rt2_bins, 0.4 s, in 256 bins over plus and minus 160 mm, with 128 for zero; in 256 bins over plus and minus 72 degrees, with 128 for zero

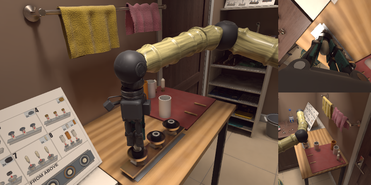R 715 181 952, 0 0 -100, 37 -93 0, 22. Camera 444 556 1315, 50 -76 -41, -85 -53 -6

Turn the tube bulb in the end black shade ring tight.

0 128 128 128 128 127 51 228
